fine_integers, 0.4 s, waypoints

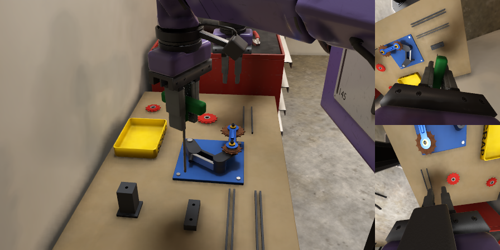R 345 -235 150, -1 -1 -100, 98 -18 0, 20. L 476 100 226, 0 0 -100, 65 76 0, 21. Base. Camera 479 593 506, -2 -86 -51, -100 4 -3
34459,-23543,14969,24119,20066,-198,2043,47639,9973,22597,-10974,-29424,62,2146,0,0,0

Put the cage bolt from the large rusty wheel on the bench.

35280,-13193,10923,24134,20150,-6,2043,53720,18396,23134,-23357,-21019,41,0,-17,0,-1
